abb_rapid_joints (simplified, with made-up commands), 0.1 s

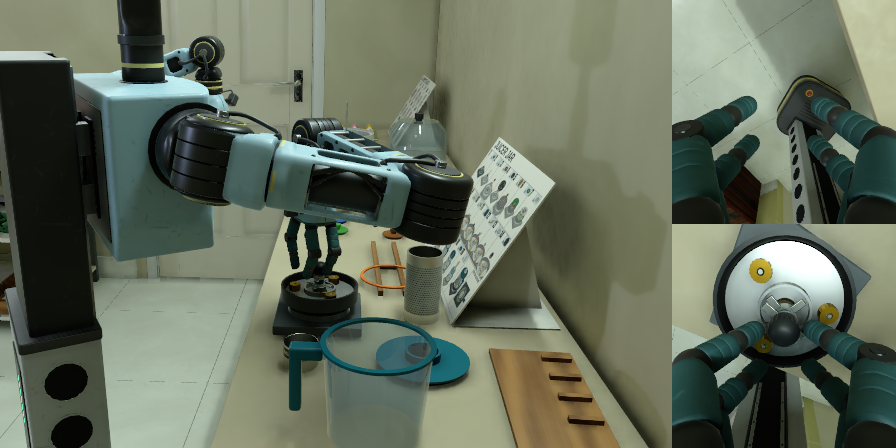R joints 77 33 -83 129 -96 96 7, 304 -56 105, -5 0 -100, -2 -100 0, 30, tips 18 -23 131, 19 23 131, -19 23 131, -19 -23 131. L joints 122 106 -98 134 -80 112 -32, 289 392 215, 0 0 -100, 47 -88 0, 42, tips 18 29 131, 19 -29 131, -19 -29 131, -19 29 131. Torso joints 678. Base. Camera -199 -992 521, 48 82 -31, 87 -50 2
T_ROB_R: MoveAbsJ [77.4,32.8,-83.2,128.9,-95.8,96.3,6.6], v10, fine, tool0;
T_ROB_R: g_MoveTo 30.0;
T_ROB_R: Set_thumb [18.3,-23.0,130.8];
T_ROB_R: Set_index [18.6,23.2,131.1];
T_ROB_R: Set_middle [-18.6,22.9,131.3];
T_ROB_R: Set_ring [-18.6,-22.8,130.9];
T_ROB_L: MoveAbsJ [122.4,106.2,-98.5,133.6,-80.2,112.1,-31.7], v10, fine, tool0;
T_ROB_L: g_MoveTo 41.9;
T_ROB_L: Set_thumb [18.4,29.1,131.1];
T_ROB_L: Set_index [18.6,-29.0,131.3];
T_ROB_L: Set_middle [-18.6,-29.4,130.9];
T_ROB_L: Set_ring [-18.6,29.0,131.3];
Set_torso [677.5];
Set_base [0.0,0.0,0.0];

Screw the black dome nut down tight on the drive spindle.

T_ROB_R: MoveAbsJ [79.0,34.1,-84.6,129.4,-95.5,96.7,-33.5], v80, fine, tool0;
T_ROB_R: g_MoveTo 30.1;
T_ROB_R: Set_thumb [18.3,-22.9,130.8];
T_ROB_R: Set_index [18.6,23.5,131.4];
T_ROB_R: Set_middle [-18.6,22.7,131.4];
T_ROB_L: g_MoveTo 42.5;
T_ROB_L: Set_thumb [18.4,29.1,131.2];
T_ROB_L: Set_index [18.6,-29.2,131.5];
T_ROB_L: Set_middle [-18.6,-30.0,131.3];
Set_base [0.1,-0.1,0.0];
